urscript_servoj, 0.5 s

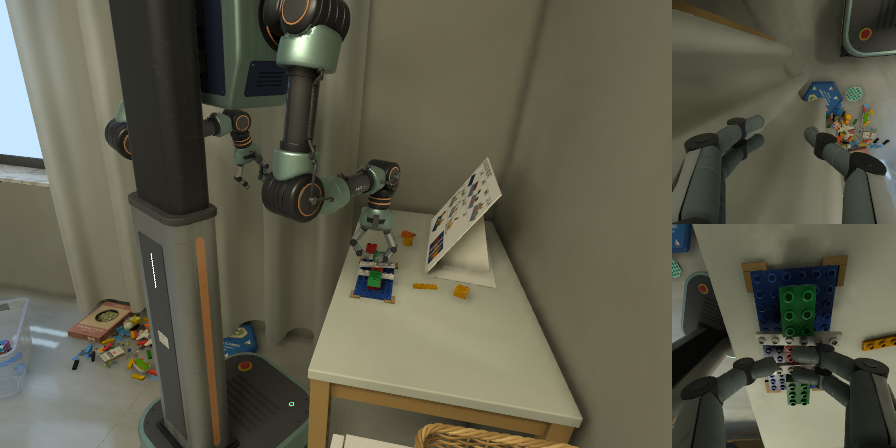R joints -16 2 108 -1 -99 61, 298 -263 54, -12 -6 -99, 49 -87 -1, 14, tips 0 -16 130, 12 15 131, -12 15 130. L joints -30 8 130 0 -80 -1, 333 278 134, 34 9 -94, -94 13 -33, 43, tips 0 31 145, 12 -30 147, -12 -30 147. Torso joints 790. Base. Camera -508 -789 569, 71 58 -40, 65 -76 6
servoj([-0.2807, 0.0432, 1.8919, -0.0202, -1.7359, 1.0640]) # right
rq_move(227) # right
set_thumb([0.000, -0.016, 0.130]) # right
set_index([0.012, 0.015, 0.131]) # right
set_middle([-0.012, 0.015, 0.130]) # right
servoj([-0.5233, 0.1376, 2.2713, -0.0001, -1.4026, -0.0229]) # left
rq_move(167) # left
set_thumb([0.000, 0.031, 0.145]) # left
set_index([0.012, -0.030, 0.147]) # left
set_middle([-0.012, -0.030, 0.147]) # left
set_torso([0.790])
set_base([0.000, 0.000, 0.0000])

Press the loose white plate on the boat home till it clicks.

servoj([-0.2836, 0.0494, 1.8918, -0.0141, -1.7303, 1.0570]) # right
rq_move(228) # right
set_index([0.012, 0.014, 0.131]) # right
set_middle([-0.012, 0.015, 0.131]) # right
set_index([0.012, -0.029, 0.146]) # left
set_middle([-0.012, -0.030, 0.146]) # left
set_base([0.000, 0.000, -0.0005])
